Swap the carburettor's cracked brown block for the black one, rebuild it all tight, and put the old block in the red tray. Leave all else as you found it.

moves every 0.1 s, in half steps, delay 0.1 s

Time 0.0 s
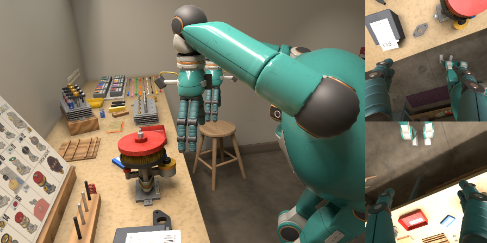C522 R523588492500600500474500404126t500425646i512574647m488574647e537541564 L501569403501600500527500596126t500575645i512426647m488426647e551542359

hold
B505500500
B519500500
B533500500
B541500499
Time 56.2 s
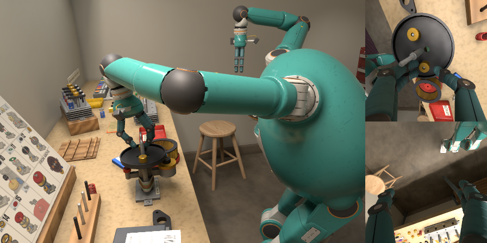C522 R565574600500600500473500404126t500425646i512574647m488574647e636534612 L461596449520598494405521522029t500524646i512477646m488477647e497541394

hold
L510500508
L535500522
L543500522e507492494
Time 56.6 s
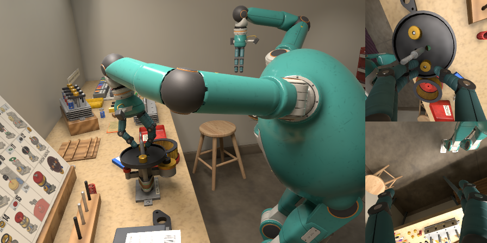C522 R565574600500600500473500404126t500425646i512574647m488574647e636534612 L464596451520598494405521522030t500524646i512477646m488477647e497541394

L526500497e513488486
L505500478e514494482
L491500473e507502488
L490502468
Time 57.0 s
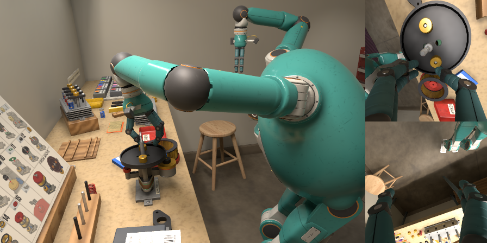C522 R565574600500600500473500404126t500425646i512574647m488574647e636534612 L467595451520598495405520523034t500528646i512477646m488477647e499540392

L497502464t500495499
L501504465t500492498
L499504465t500489498
L490502486t500488498
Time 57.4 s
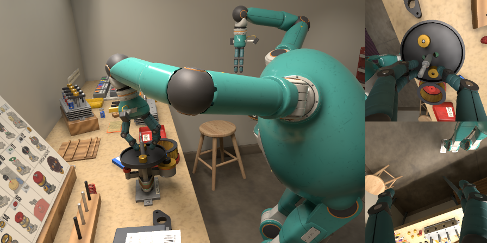C522 R565574599500600500474500404126t500425646i512574647m488574647e636534612 L466596443520598494405521522033t500527646i512477646m488477647e501540388

L473500525
L482500550t500500501
L517500551t500503501
L538500529
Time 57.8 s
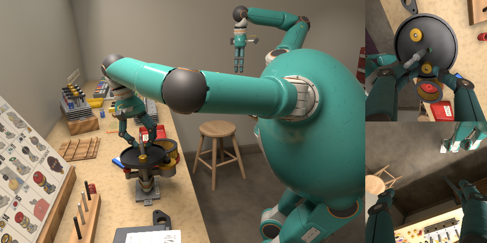C522 R565574600500600500473500404126t500425646i512574647m488574647e636534612 L464596451521598494405522522028t500522646i512477646m488477647e497541394

L526498497
L504498476
L491502473
L490502468t500498499
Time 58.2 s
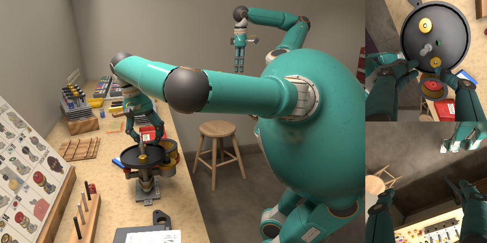C522 R565574600500600500473500404126t500425646i512574647m488574647e636534612 L466595451520598495405520523034t500528647i512477646m488477647e498541392

L497502466
L503504464t500493498
L501504465t500490498
L490502484t500488497
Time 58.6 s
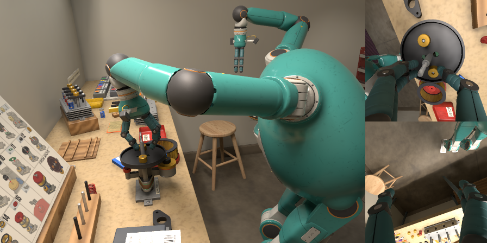C522 R565574599500600500474500404126t500425646i512574647m488574647e636534612 L466596443520598494405521522034t500528646i512477646m488477647e501541388

L473500525t500491498
L482500550t500499500e475496539
L519500551t500503501e488490524
L538500529
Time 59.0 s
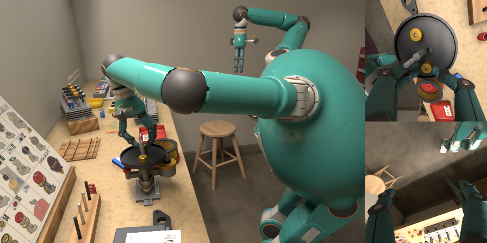C522 R565574600500600500473500404126t500425646i512574647m488574647e636534612 L464596451521598494405521522027t500521645i512477646m488477647e497540394

L526500495
L504502474
L491500473
L490502468
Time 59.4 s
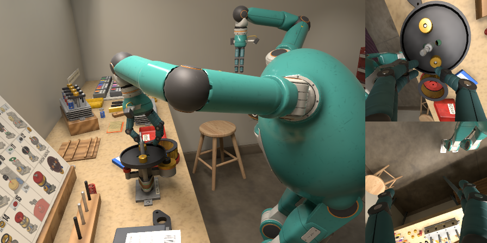C522 R565574600500600500473500404126t500425646i512574647m488574647e636534612 L467595451520598494405521523034t500528646i512477646m488477647e499540392

L497504466
L503504464t500493499
L499502465t500490499
L490500484t500488498
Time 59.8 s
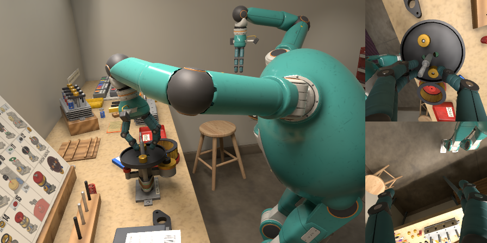C522 R565574599500600500474500404126t500425646i512574647m488574647e636534612 L465596443520598494405521522033t500528646i512477646m488477647e501541388

L473500525t500491498
L482502550t500499500
L519500551t500503500
L538498529t500504501
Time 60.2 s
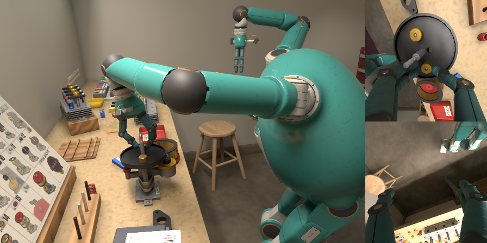C522 R565574600500600500473500404126t500425646i512574647m488574647e636534612 L464596451521598494405522522027t500521645i512477646m488477647e497541394

L526498495
L504500476
L491502473
L490504468
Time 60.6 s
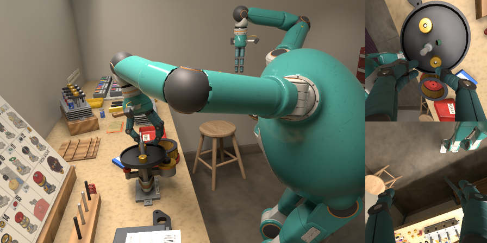C522 R565574600500600500473500404126t500425646i512574647m488574647e636534612 L467595451520598495405520523034t500528646i512477646m488477647e498541392

L497504466t500496499
L503504464t500493498
L501504465t500490498
L490502484t500489498
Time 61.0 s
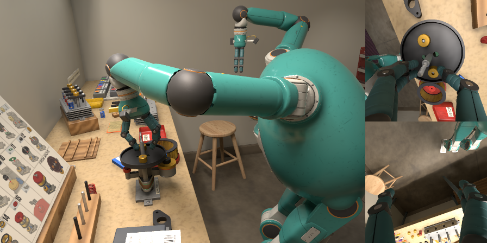C522 R565574600500600500474500404126t500425646i512574647m488574647e636534612 L466596443520598494405521522033t500528646i512477646m488477647e501541388

L473500525t500491498e481496530
L470500543t500499500
L483500529t500502501
Lt500504501
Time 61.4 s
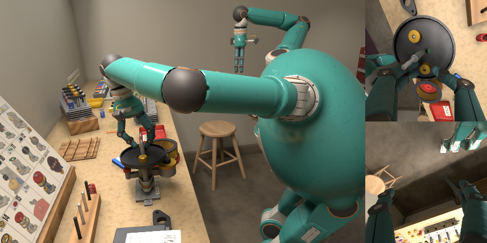C522 R565574600500600500473500404126t500425646i512574647m488574647e636534612 L461596449521598494405522522027t500521645i512477646m488477647e497541395

hold
hold
L525500516
L546500527
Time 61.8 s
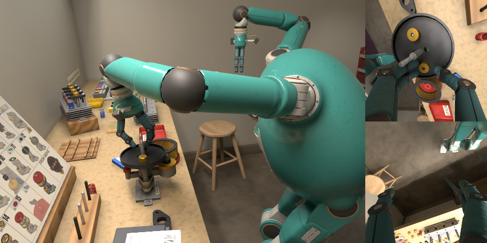C522 R565574600500600500473500404126t500425646i512574647m488574647e636534612 L463596450520598494405521522030t500524645i512477646m488477647e497541394

L535500510
L512500482
L495500474
L489502472
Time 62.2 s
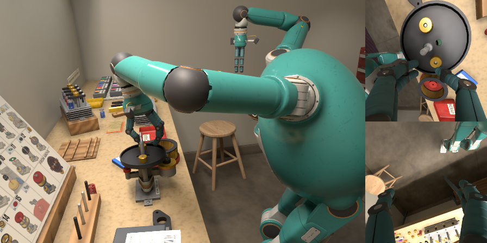C522 R565574600500600500473500404126t500425646i512574647m488574647e636534612 L467595451520598495405521523033t500527646i512477646m488477647e498540392

L494502467t500496499
L501502465t500493499
L501504465t500491498
L495502472t500488498
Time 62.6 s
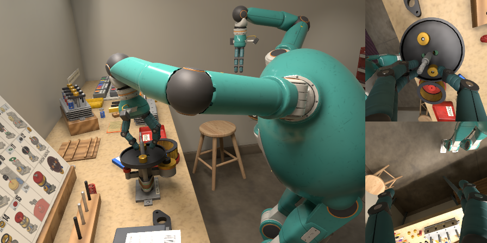C522 R565574600500600500474500404126t500425646i512574647m488574647e636534612 L465595444520598494405521522035t500529646i512477646m488477647e501541389

L482500509t500490498
L474500544t500497500
L501502553t500502501
L535500541t500503501
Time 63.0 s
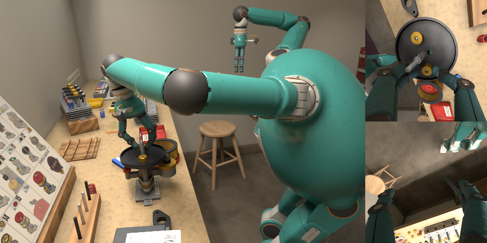C522 R565574600500600500473500404126t500425646i512574647m488574647e636534612 L463596450521598494405521522027t500521645i512477646m488477647e497541394

L535498510
L514500482
L495502474t500501500
L488502470
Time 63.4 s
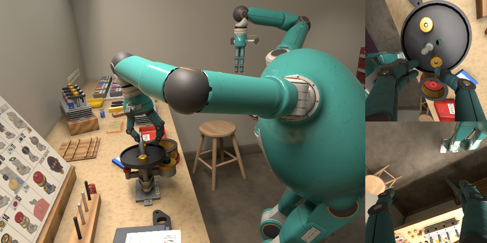C522 R565574600500600500473500404126t500425646i512574647m488574647e636534612 L467595451520598495405520523032t500526646i512477646m488477647e498541392

L493504465
L501504463t500495499e514492484
L501504463t500491498e516494481
L495502472t500489498
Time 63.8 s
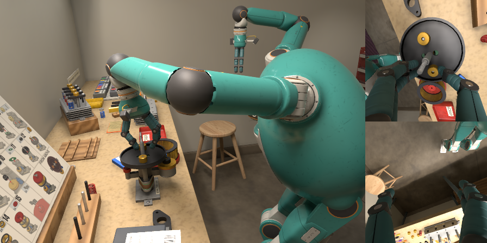C522 R565574599500600500474500404126t500425646i512574647m488574647e636534612 L466596444520598494405521522036t500530647i512477646m488477647e501540389

L480500509t500489497
L472500544t500497499
L501502553t500501500
L535500541t500503501
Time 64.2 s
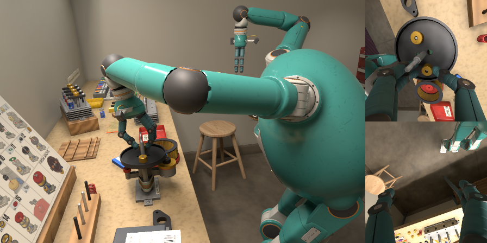C522 R565574600500600500473500404126t500425646i512574647m488574647e636534612 L463596450521598494405522522027t500521644i512477646m488477647e497541394

L535498508
L513500480
L495502474
L488502470
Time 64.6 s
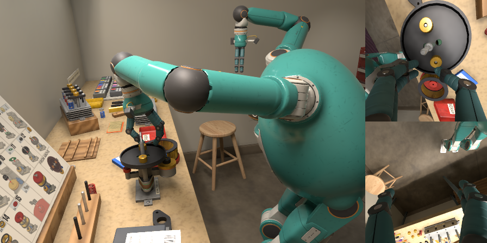C522 R565574600500600500473500404126t500425646i512574647m488574647e636534612 L467595451520598495405520523032t500526646i512477646m488477647e498540392

L493502465
L501504463t500495499
L501504465t500491499
L495502474t500489498
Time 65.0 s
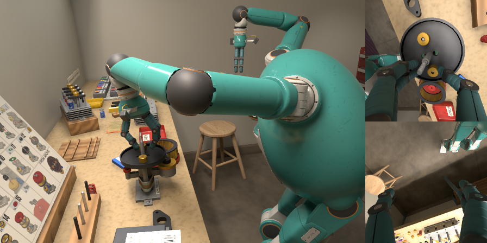C522 R565574599500600500474500404126t500425646i512574647m488574647e636534612 L465595444520598494405521522035t500529646i512477646m488477647e501541389

L480500509t500490498
L474500542t500497499
L503502553t500501500
L535500541t500503501
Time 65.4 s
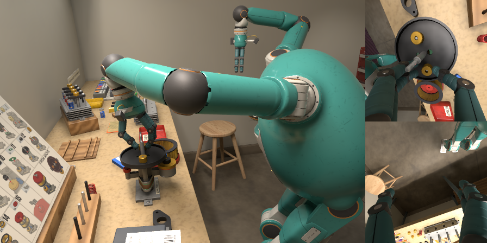C522 R565574600500600500473500404126t500425646i512574647m488574647e636534612 L463596450521598494405521522027t500521645i512477646m488477647e497541394

L533498508
L513500480
L495502474
L488504470e510494489
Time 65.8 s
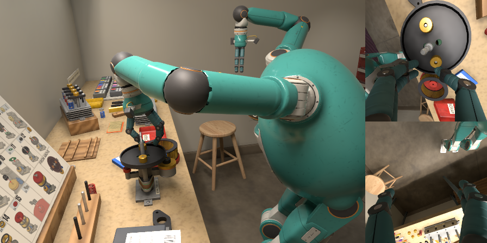C522 R565574600500600500473500404126t500425646i512574647m488574647e636534612 L467595451520598495405520523032t500526646i512477646m488477647e498541392

L493504465
L501504463t500495499
L501504463t500491498
L495502472t500489498
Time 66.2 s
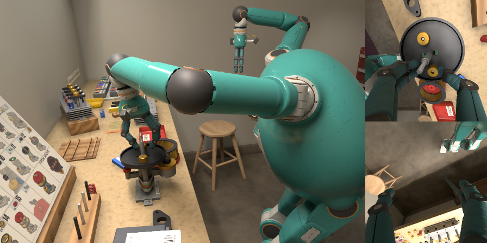C522 R565574600500600500474500404126t500425646i512574647m488574647e636534612 L465595444520598494405521522035t500529646i512477646m488477647e501540389

L482500509t500490498
L469500541t500498499
L476502537t500502500
hold
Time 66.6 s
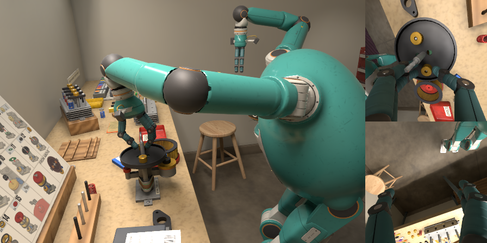C522 R565574600500600500473500404126t500425646i512574647m488574647e636534612 L461596449521598494405521522028t500522645i512477646m488477647e497541394

hold
hold
L510500508
L520500513
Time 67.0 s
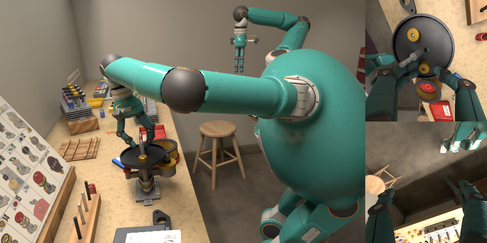C522 R565574600500600500473500404126t500425646i512574647m488574647e636534612 L462596449520598494405521522029t500523645i512477646m488477647e497541394

L523500502
L521500486
L514500474
L510502466t500497500
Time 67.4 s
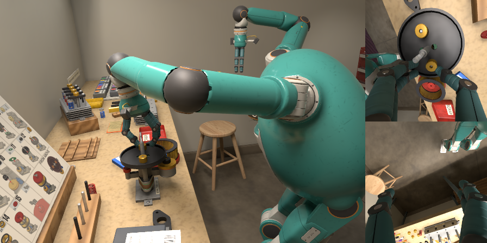C522 R565574600500600500473500404126t500425646i512574647m488574647e636534612 L465595449519598494405520522036t500530646i512477646m488477647e499540391

L503504462
L496504468t500490499
L481500507t500490498
L469500541500500502500t500497499
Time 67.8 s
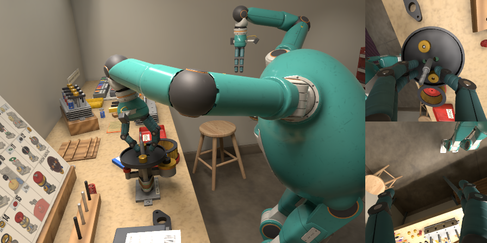C522 R565574599500600500474500404126t500425646i512574647m488574647e636534612 L464595444520598494405521522029t500523646i512477646m488477647e500541390

L482504536505500521500t500501500
L502504510510500539500
L511500495508500531500
hold
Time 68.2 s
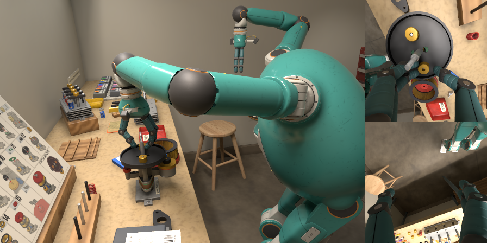C522 R565574599500600500473500404126t500425646i512574647m488574647e636534612 L462596448501600499403501523029t500523645i512477646m488477647e503540386

hold
hold
L500500500500500500500t500496500i500504500m500505500
Lt500495500i500505500
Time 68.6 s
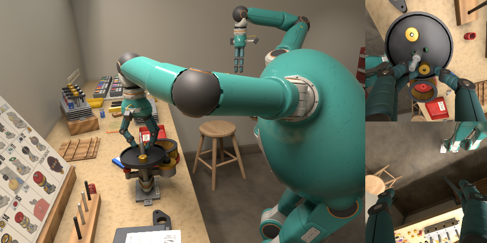C522 R565574600500600500473500404126t500425646i512574647m488574647e636534612 L462596449500600499403501523028t500523645i512477646m488478647e503540386

Lt500495500m500506500
Lt500495500i500505500m500506500
Lt500495500i500505500m500505500
Lt500495500i500505500m500501500
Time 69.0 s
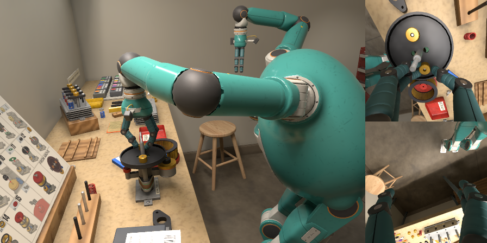C522 R565574600500600500473500404126t500425646i512574647m488574647e636534612 L462596449500600499403501523017t500517645i512483647m488483647e503540386

L500500500t500499500i500501500m500502499
Lt500494498i500504499m500506498
Lt500489495i500508497m500511496
Lm500510497
L500500500500498500500t500489496i500509497m500510497
L500498500500488500500i500508497
L500498500500474500500
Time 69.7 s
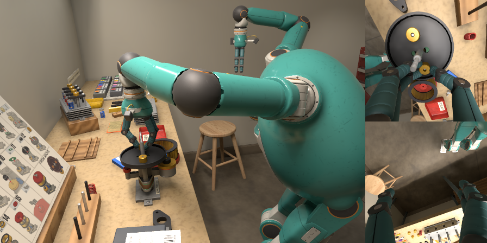C522 R565574600500600500473500404126t500425646i512574647m488574647e636534612 L462596448500600499402501519013t500515645i512485647m488485647e503540386

L500496500500446500500e502490501
L500496498500420500500
L500496498500410500500t500489495i500508497m500510496
L501498498500414500500t500487495i500509497m500511496
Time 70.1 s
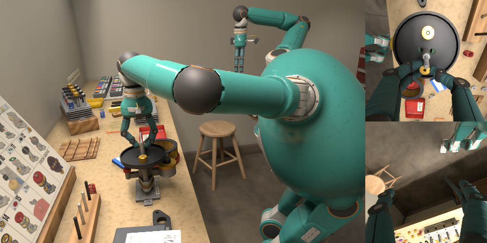C522 R565574600500600500473500404126t500425646i512574647m488574647e636534612 L462596448501600499405500467013t500515645i512485646m488485647e503539386

L500498500500446500500t500486494i500511496m500513495
L500498500500480500500t500485493
L500500500
Lt500490496i500507498m500510497
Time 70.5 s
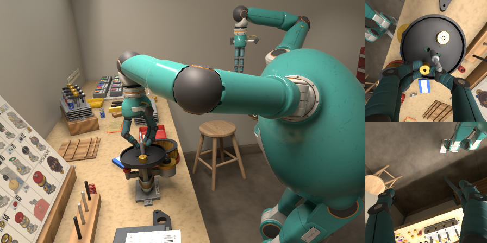C522 R565574600500600500473500404126t500425646i512574647m488574647e636534612 L462595448500600499416500445013t500515645i512485646m488485647e504539386

L500498500i500508497
L500480500
L500460500m500510496
L502440500
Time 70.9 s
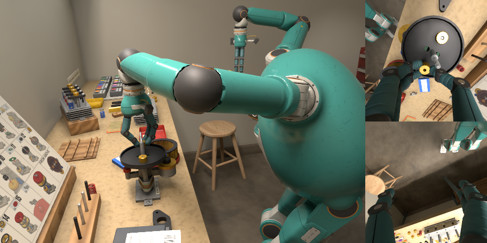C522 R565574600500600500473500404126t500425646i512574647m488574647e636534612 L462591448500600499416500445013t500515645i512485647m488485647e504538386

L504428499e506474507
L508426492t500489495m500510496
L516432483t500487495i500509497m500511496
L529456470t500486494i500510496m500513495
